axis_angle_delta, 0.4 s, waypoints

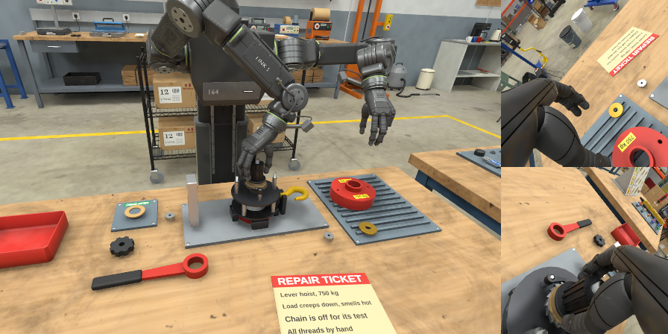R 463 -1 142, 1 0 -100, 31 -95 0, 44, tips 13 11 105, 20 68 105, 5 68 105, -8 34 55, -18 33 50. L 462 298 223, 0 0 -100, -99 17 0, 60, tips 12 -3 105, 20 -76 105, 5 -76 106, -8 -34 55, -18 -33 50. Base. Camera 1068 -187 508, -84 24 -49, 25 97 4

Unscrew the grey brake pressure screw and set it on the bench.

right position: -0.1 0.0 -0.1; rotation: -0.13 0.22 0.97 2.6; gripper: 2.8; thumb: 0.0 0.8 0.0; index: 0.0 -0.9 0.0; middle: 0.0 -0.9 0.0; ring: -0.1 0.0 0.0; little: 0.0 0.0 0.0
left position: 0.0 0.0 0.0; gripper: 6.1; thumb: 0.0 0.0 0.0; index: 0.0 0.0 0.0; middle: 0.0 0.0 0.0; ring: 0.0 0.0 0.0; little: 0.0 0.0 0.0
base: 0.0 0.0 0.0
